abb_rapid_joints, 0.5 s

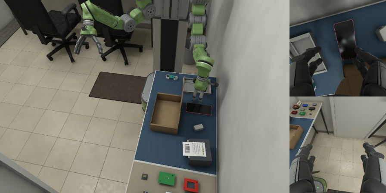R joints 43 -22 84 73 79 -124 98, 514 -399 289, 72 13 -68, 18 -98 0, 126, tips 18 -74 147, 18 74 147, -18 74 147, -18 -74 147. L joints 10 7 50 57 115 150 -85, 551 288 90, 1 5 -100, 98 -22 0, 86, tips 18 51 147, 18 -51 147, -18 -51 147, -18 51 147. Torso joints 689. Base. Camera 1382 196 1091, -59 -18 -79, -24 97 -5
T_ROB_R: MoveAbsJ [42.7,-22.2,84.2,72.9,79.4,-123.9,98.3], vmax, fine, tool0;
T_ROB_R: g_MoveTo 126.1;
T_ROB_R: Set_thumb [18.4,-73.9,146.6];
T_ROB_R: Set_index [18.4,73.8,146.7];
T_ROB_R: Set_middle [-18.4,73.8,146.7];
T_ROB_R: Set_ring [-18.4,-73.8,146.7];
T_ROB_L: MoveAbsJ [9.6,6.8,50.4,57.4,115.5,149.8,-85.2], vmax, fine, tool0;
T_ROB_L: g_MoveTo 86.3;
T_ROB_L: Set_thumb [18.4,51.2,146.5];
T_ROB_L: Set_index [18.4,-51.1,146.9];
T_ROB_L: Set_middle [-18.4,-51.1,146.9];
T_ROB_L: Set_ring [-18.4,51.1,146.9];
Set_torso [688.8];
Set_base [0.0,0.0,0.0];

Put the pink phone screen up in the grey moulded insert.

T_ROB_R: MoveAbsJ [42.8,-22.3,84.3,73.0,79.6,-124.0,98.3], vmax, fine, tool0;
T_ROB_R: Set_thumb [18.4,-73.8,146.7];
T_ROB_R: Set_index [18.4,73.6,146.7];
T_ROB_R: Set_middle [-18.4,73.6,146.7];
T_ROB_R: Set_ring [-18.4,-73.6,146.7];
T_ROB_L: MoveAbsJ [11.4,20.9,31.9,56.2,126.6,139.4,-63.3], vmax, fine, tool0;
T_ROB_L: g_MoveTo 86.9;
T_ROB_L: Set_thumb [18.4,51.5,147.2];
T_ROB_L: Set_index [18.4,-52.0,146.9];
T_ROB_L: Set_middle [-18.4,-52.0,146.9];
T_ROB_L: Set_ring [-18.4,52.0,146.9];
Set_base [0.0,0.1,0.0];
